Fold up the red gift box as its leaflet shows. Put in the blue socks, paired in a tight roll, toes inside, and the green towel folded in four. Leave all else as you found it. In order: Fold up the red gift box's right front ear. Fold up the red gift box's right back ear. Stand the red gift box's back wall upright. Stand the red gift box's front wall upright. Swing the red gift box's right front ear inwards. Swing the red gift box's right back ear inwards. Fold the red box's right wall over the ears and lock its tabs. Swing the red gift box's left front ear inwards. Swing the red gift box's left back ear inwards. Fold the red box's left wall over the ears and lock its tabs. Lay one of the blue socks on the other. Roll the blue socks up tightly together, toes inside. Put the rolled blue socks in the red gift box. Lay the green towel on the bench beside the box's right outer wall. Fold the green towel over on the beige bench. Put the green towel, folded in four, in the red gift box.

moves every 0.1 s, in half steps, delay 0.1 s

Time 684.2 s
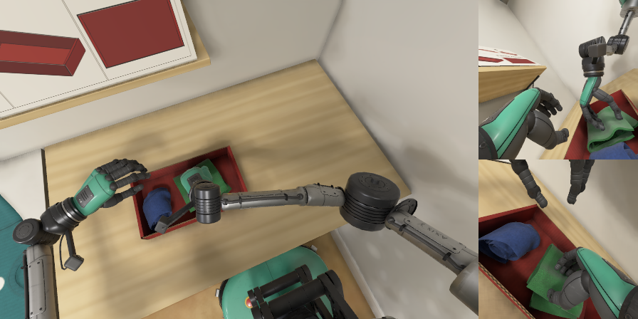C567 R467659289503600496446505584040t515519624i521574625m504574625r488575621l473577609e565616275 L435634290558564550451576458037t515479624i521427625m504427625r487427622l473425610e433614186

R500502500m500496500e499490507
R499502502t500504500i500496500m500496500r500495500l500496500e498484511
R498500506t500503500i500496500m500496500r500495500l500495500e498484511
R498500506t500503500i500496500m500496500r500495500e498486509
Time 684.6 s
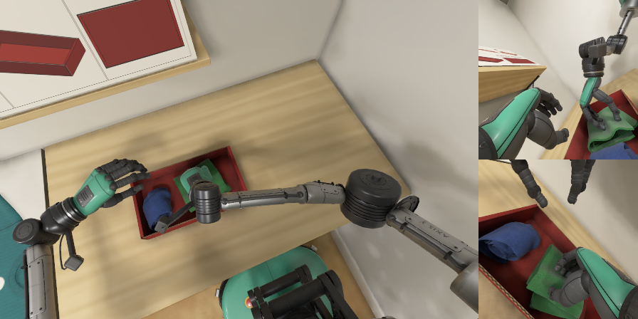C567 R467660290503600496446505584030t515524624i521569625m504569625r488569621l472572609e565614276 L435634290558564550451576458037t515479624i521427625m504427625r487427622l473425610e433614186

R498500506t500503500i500496500m500495500r500495500l500495500e498486509
R496500505t500504500i500496500m500496500r500495500l500495500e496486507
R498500506t500504500i500496500m500495500r500495500l500495500e496486507
R496500505t500504500i500496500m500495500r500495500l500494500e496484507
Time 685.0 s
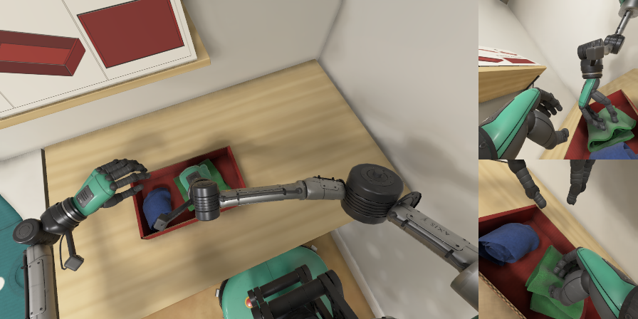C567 R466660291503600496446505584022t515527624i521564625m504564625r488562621l472566609e564611277 L435634290558565550451576458037t515479624i521427625m504427625r487427622l473425610e433614186

R498500506t500504500i500496500m500495500r500495500l500494500e496484507
Rt500505500i500496500m499495500r500495500l500494500e498486506
R497500503t500505500i500496500m499495500r500495500l500494500
R496500505t500506500i500495500m500495500r500495500l500494500e498486506
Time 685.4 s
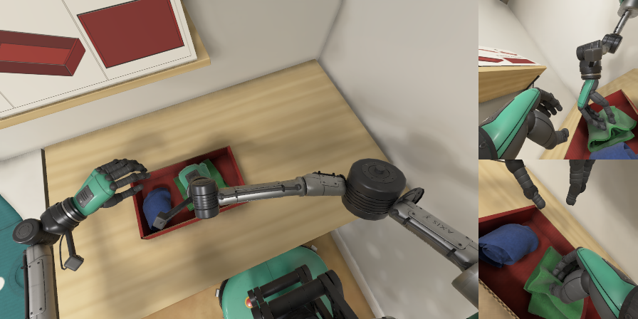C567 R466660292503600496445505584014t515530625i521560625m504559626r488556622l472558610e563608279 L435634290558564550451576458037t515479624i521427625m504427625r487427622l473425610e433614186

R497500503t500507500i500495500m500494500r500495500l500494500e496484507 L500500500
R500500503t500508499i500495500m500494499r500495500l501494500e498484509
R500498503t500504499i500494500m500493499r500494500e499486507
Ri500493499m500493499
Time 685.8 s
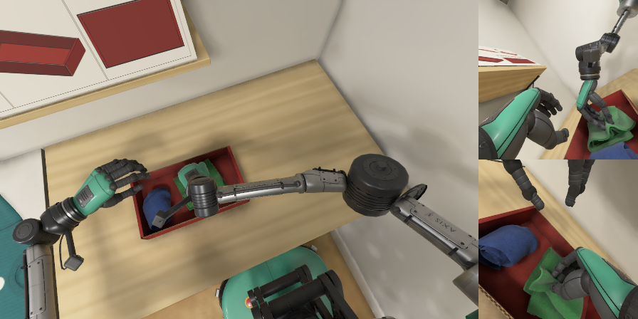C567 R465660292503600496445505584008t514533626i521556626m503554626r487550622l472551610e563605280 L435634290558564550451576458037t515479624i521427625m504427625r487427622l473425610e433614187

Ri500492498m501493499
Rt501509498i499495498m501497498
Rt502515496i499493497m501497497
Rt502521494i499491497m500495497
Rt502521494m500494497
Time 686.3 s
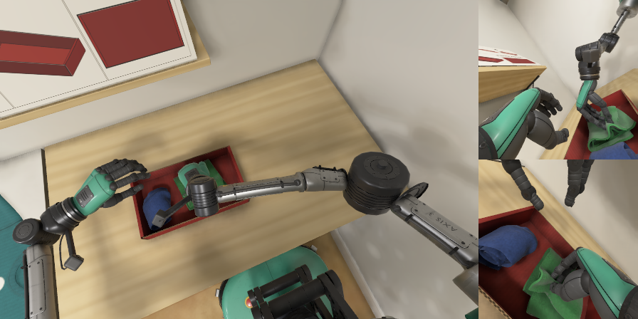C567 R465660292503600496446505584005t514532625i521553626m504552626r487547622l473550610e563604281 L435634290558564550451576458037t515479624i521427625m504427625r487427622l473425610e433614187

Ri499490496
Ri498490496
Rm501493497
R499496502493500496500e492488501
R497488503487500491500i499489496e483476501
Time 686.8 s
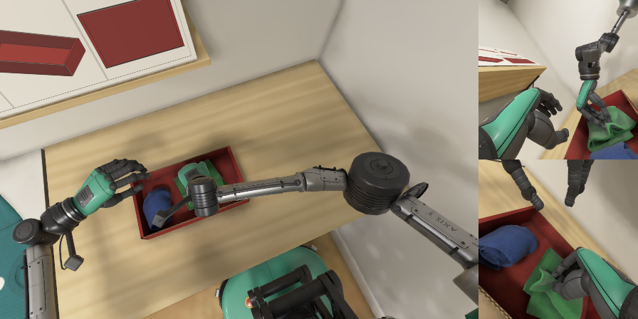C567 R465660292503600495446506584003t514534625i521553626m504552627r487547622l473550610e563604281 L435634290558565550451576458037t515479624i521427625m504427625r487427622l473425610e433614187

R496482505479502487500t503519494e476468500
R499480504476502485500e473470495
R502480501473500482500e470468492
R503482497472500483500e470468489
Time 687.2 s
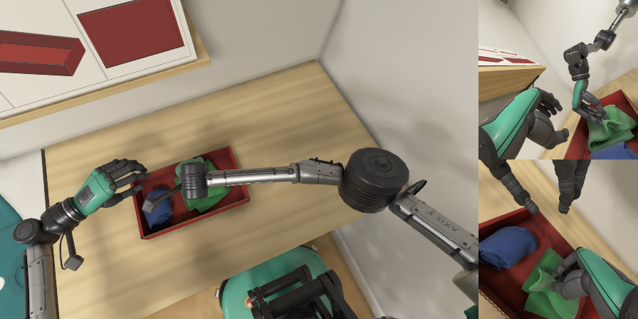C567 R465656293513597481448523582003t514534625i521553626m504552627r487547622l473550610e558599280 L435634290558564550451576458037t515479624i521427625m504427625r487427622l473425610e433614187

R505488494472500483500e471476488
R509492492476500485500e474480488
R511500491479500487500e482486490
R511502491487500491500e490490494
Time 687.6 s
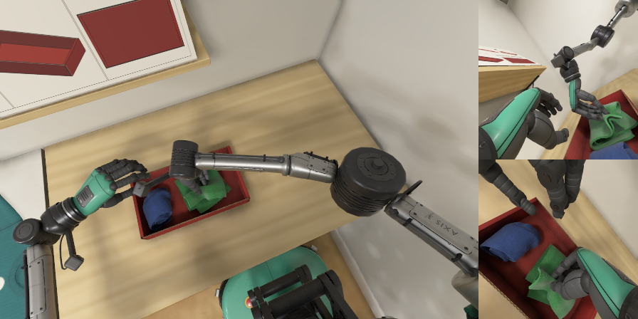C567 R467654291524590464451543576003t514535625i521552626m504552627r487547622l473550610e553594278 L435634290558565550451576458037t515479624i521427625m504427625r487427622l473425610e433614186

R509508492493500496500e496500499
R505512494
R503514497502500501500
R501512498504500501500
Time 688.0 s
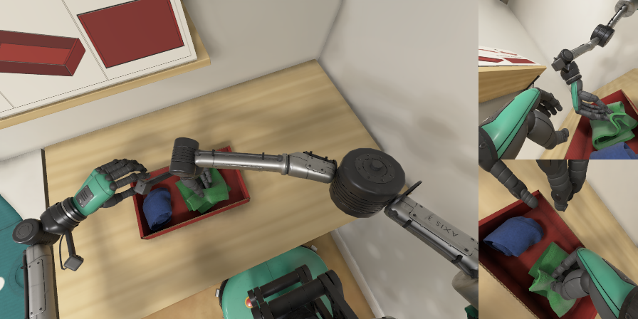C567 R468656289526588459452548574002t514535625i521552626m504552627r487547622l473550610e552593277 L435634290558565550451576458037t515479624i521427625m504427625r487427622l473425610e433614187

R500508503506500502500
R500508503507500504500
R499504504506500505500
R500504503505500504500
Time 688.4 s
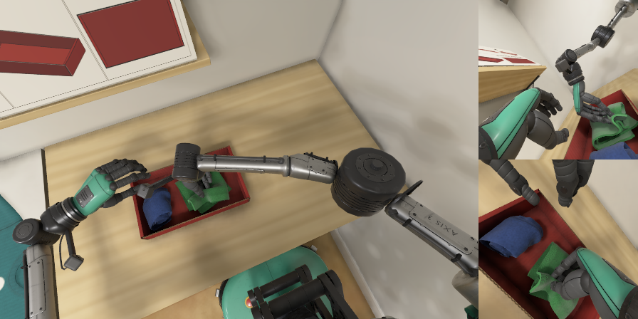C567 R468658290524590463451544576002t514535625i521553626m504552627r487547622l473550610e553594278 L435634290558564550451576458037t515479624i521427625m504427625r487427622l473425610e433614187

hold
hold
hold
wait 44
R500496500510500506500t502515495i500492497m500496497r500503500l499502500
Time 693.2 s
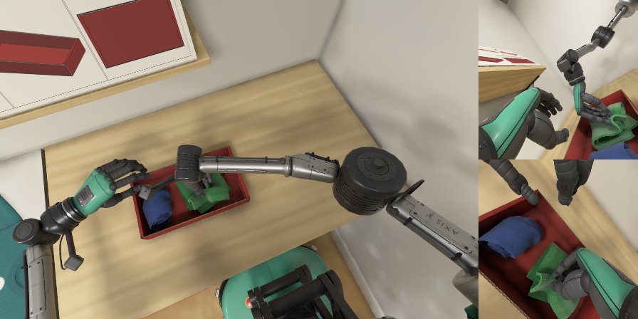C567 R468658290523591464451542576002t514535625i521553626m504552627r487547622l473550610e554595278 L435634290558565550451576458037t515479624i521427625m504427625r487427622l473425610e433614187

R501494498521500513500t502502498i500505500m500507499r499511501l497512501
R503494497530500518500t501487499i500519500m500517500r498529502l498524501
R504494495533500521500t501481500i499522499m501520499r499530501l500525500
R502494494533500521500t500480500i500520498r501519499l502517499e530494521
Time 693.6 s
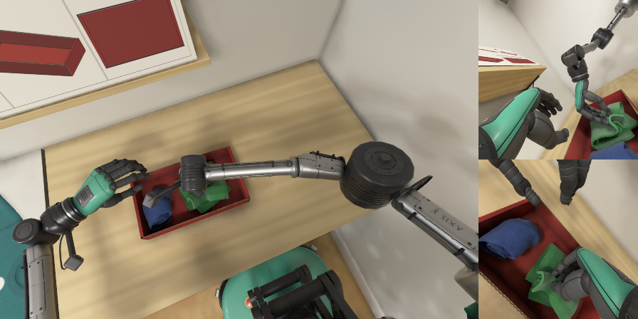C567 R468658290516596476448529580011t515533624i521559627m504560626r486559623l470561611e558595282 L435634290558564550451576458037t515479624i521427625m504427625r487427622l473425610e433614187

R501496496528500519500t500490500i500509499m500510499r502506498l502508499
R501498496521500513500t500497500l501504499
R503498497512500508500
Rt500501500
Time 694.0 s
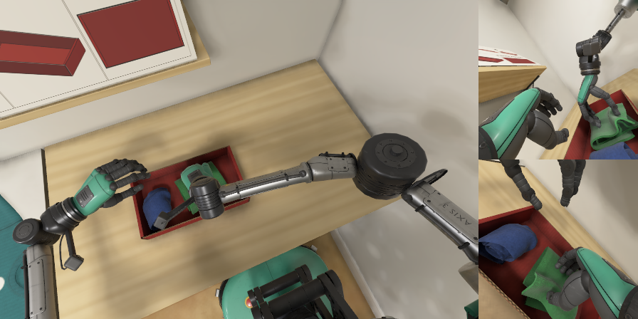C567 R468657290503600495446506584047t515515624i521578625m504576625r488578622l472579610e564594285 L435634290558564550451576458037t515479624i521427625m504427625r487427622l473425610e433614187

hold
R500500500500500500500
hold
R500498500
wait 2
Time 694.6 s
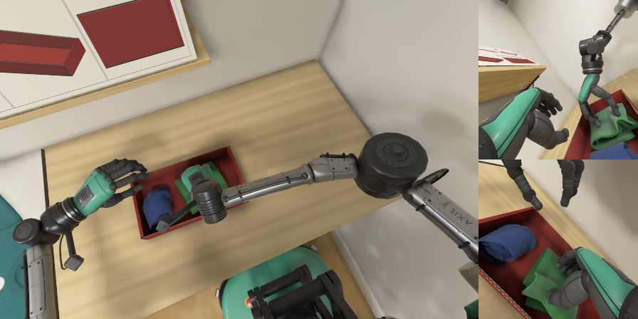C567 R468657290502600497446503584046t515516624i521577625m504577625r488578622l472580609e564594285 L435634290558564550451576458037t515479624i521427625m504427625r487427622l473425610e433614187

R500498500
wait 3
R494498498502500501500t500494500i500505500m500506500r500506500l500505500
R490496494504500501500t500492500i500508500m500508500r500508500l500508500
R487496491509500505500l500506500
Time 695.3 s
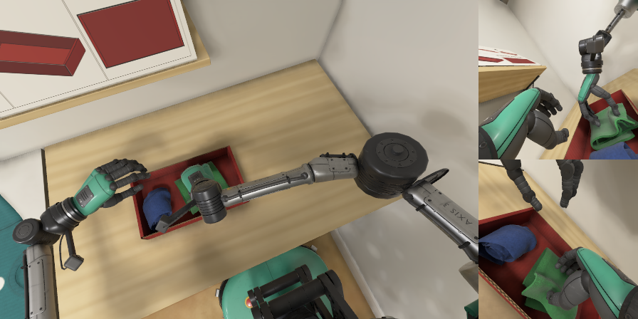C567 R468657290502600497446503584048t515515624i521578625m504579625r488579622l472581609e564594285 L435634290558565550451576458037t515479624i521427625m504427625r487427622l473425610e433614187

R487496491510500506500
R488500492510498506500
R491504495509500505500
R494510498506500505500
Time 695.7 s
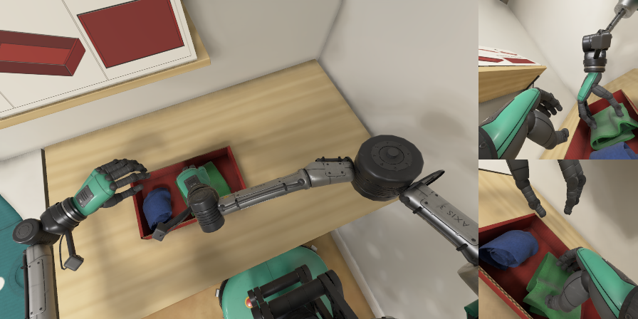C567 R465656289498600504446496584062t515509624i521585625m504585625r488586622l472587609e562594284 L435634290558564550451576458037t515479624i521427625m504427625r487427622l473425610e433614187

R496512499
R500512500500500500500e502518494
R500508500e502522494
Re504516495
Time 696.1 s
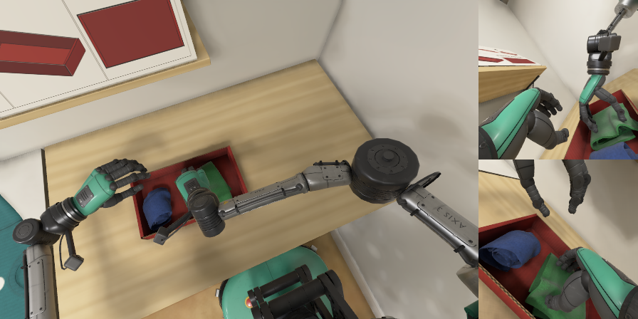C567 R464659288496600506446493584062t515508624i521585625m504585625r488586622l472587609e562596283 L435634290558564550451576458037t515479624i521427625m504427625r487427622l473425610e433614187

R500502500
hold
hold
hold
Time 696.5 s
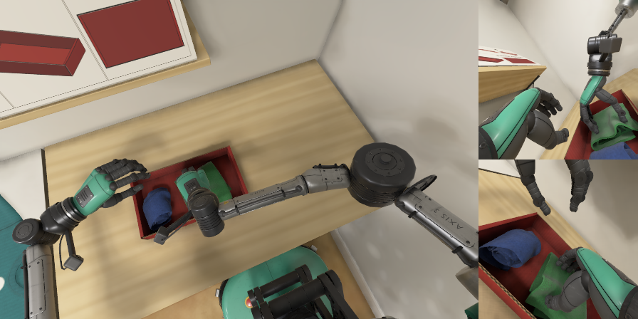C567 R464659288496600506446493584062t515508624i521585625m504585625r488586622l472587609e562599283 L435634290558564550451576458037t515479624i521427625m504427625r487427622l473425610e433614187

Ri500505500m500506500r500507500l502502500
Ri499500500l502506498
Ri499499501m500507500r500507500l501506498
Ri499498501m500507500r500507499l500506498
Rm500507500r500506499l499505498
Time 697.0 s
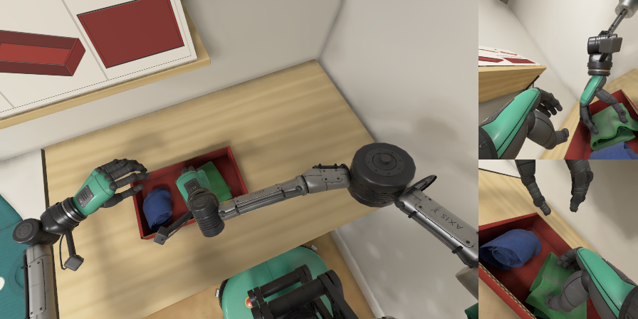C567 R464659288496600506446493584065t515508624i520587625m504591625r488593622l474593608e562599283 L435634290558564550451576458037t515479624i521427625m504427625r487427622l473425610e433614187

Ri500502500m500507500r500505500l499505498
Ri500503500m500507499
Rm500506499r500502500
Rm500505500r500503500l499503499
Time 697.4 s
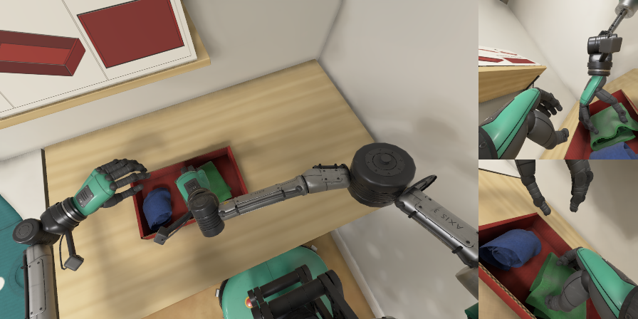C567 R464659288496600506446493584070t515508624i520588626m504600625r488599622l473598605e562599283 L435634290558564550451576458037t515479624i521427625m504427625r487427622l473425610e433614187

Ri500502500
Rm500502500
Rm500502500r500502500
Ri500501500
Rt500494500i501504499m500490500r500495500l500496502
R500490500t500486500i501509499m500494500r500497500l500501500
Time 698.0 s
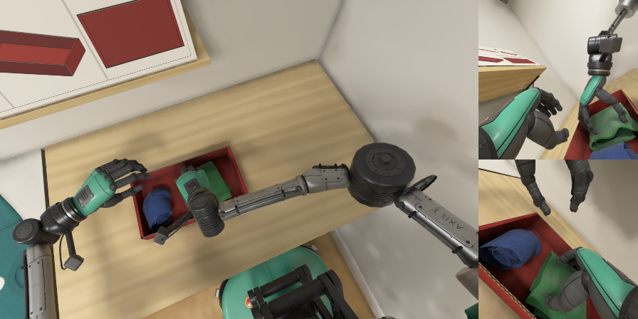C567 R464659288496600506446493584075t515508624i520591626m504606625r487603622l472600605e562599283 L435634290558564550451576458037t515479624i521427625m504427625r487427622l473425610e433614187

R500478500t500482499i501513498m500502500r500504500l500505497
R504458501502498501500t500485498i500511498m500508500l500507496
R510444501503494503500i500505499r500505500
R519438503507492504500i500502500
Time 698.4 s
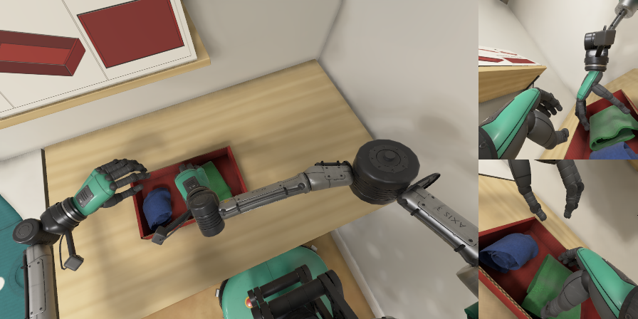C567 R464653289496600507445492583096t515489623i521605624m503605625r487606622l473601604e563597284 L435634290558564550451576458037t515479624i521427625m504427625r487427622l473425610e433614187

R526444501506490505500e536470526
R539452505506488505500
R550458507506488505500
R559464509509488505500
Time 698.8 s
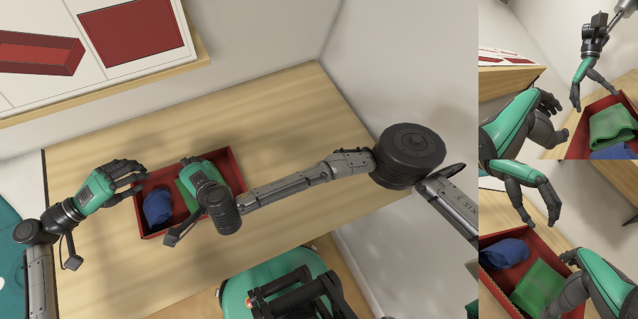C567 R470643289491599511440486578096t515487623i521606624m504606625r487607622l473602604e570592289 L435634290558564550451576458037t515479624i521427625m504427625r487427622l473425610e433614187

R563468510509486505500
R566472510508486507500
R564476508506488505500e580484514
R564478508506490505500e579482510
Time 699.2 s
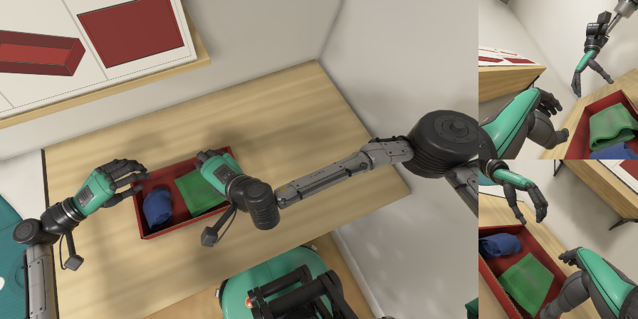C567 R483636291485598516433478571096t515487623i521606624m504607625r487607622l473602603e586589294 L435634290558564550451576458037t515479624i521427625m504427625r487427622l473425610e433614187

R563480507506490505500e580486506
R564482508506490508500e584490499
R564484508506490508500
R563486507506490505500
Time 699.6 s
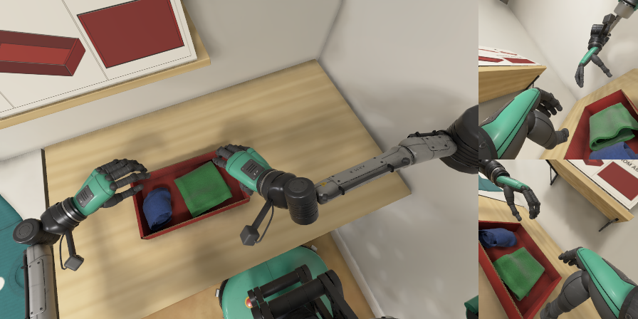C567 R496632293479596519430471565096t515487623i521606624m504607625r487607622l473602603e602586295 L435634290558564550451576458037t515479624i521427625m504427625r487427622l473425610e433614186

R560492505505492504500
R549494505505494504500
R537498503503494503500
R521498503502496501500
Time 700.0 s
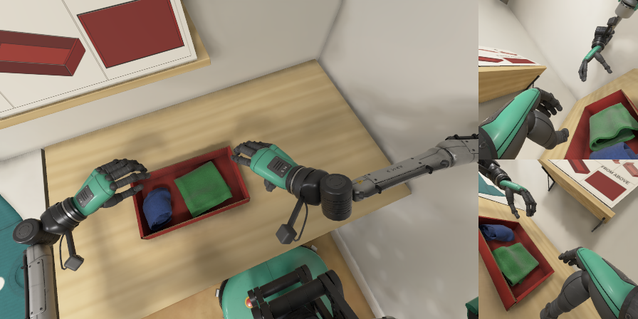C567 R507630294474594522428466560096t515487623i521606624m504607625r487607622l472602603e618585292 L435634290558564550451576458037t515479624i521427625m504427625r487427622l473425610e433614187

hold
hold
hold
hold
hold
